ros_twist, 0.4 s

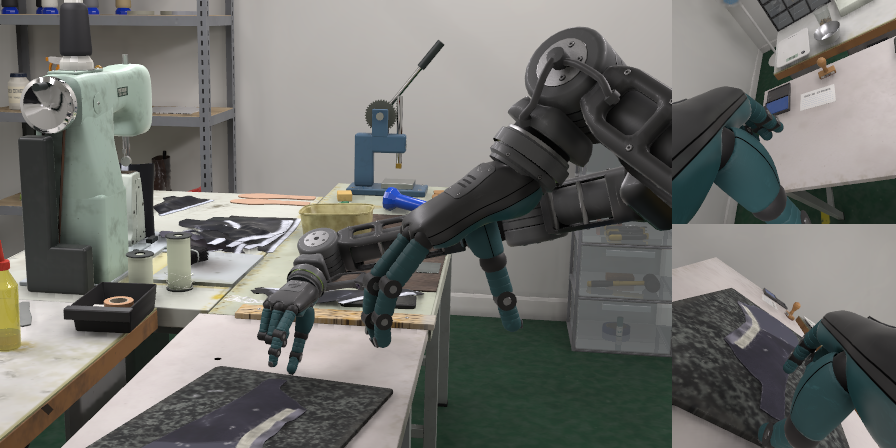R 550 -512 38, 26 39 -88, 49 74 47, 37, tips 15 12 124, 15 84 125, 6 44 74, -10 40 65. L 503 139 310, 0 0 -100, -100 0 0, 96, tips 15 12 123, 21 -106 124, 4 -106 125, -13 -107 122. Base. Camera 740 879 560, -19 -96 -21, -98 19 1

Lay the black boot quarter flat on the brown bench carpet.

right_twist: {linear: {x: -0.021, y: 0.062, z: 0.106}, angular: {x: -0.09, y: 0.13, z: -0.28}}
right_gripper: {position: 0.041}
right_thumb: {thumb_x: 0.000, thumb_y: 0.010, thumb_z: 0.001}
right_index: {index_x: 0.000, index_y: 0.000, index_z: 0.000}
right_middle: {middle_x: 0.000, middle_y: 0.000, middle_z: 0.000}
right_ring: {ring_x: 0.000, ring_y: 0.000, ring_z: 0.000}
left_twist: {linear: {x: 0.000, y: 0.000, z: 0.000}, angular: {x: 0.00, y: 0.00, z: 0.00}}
left_gripper: {position: 0.096}
left_thumb: {thumb_x: 0.000, thumb_y: 0.000, thumb_z: 0.000}
left_index: {index_x: 0.000, index_y: 0.000, index_z: 0.000}
left_middle: {middle_x: 0.000, middle_y: 0.000, middle_z: 0.000}
left_ring: {ring_x: 0.000, ring_y: 0.000, ring_z: 0.000}
cmd_vel: {linear: {x: 0.000, y: 0.000}, angular: {z: 0.000}}
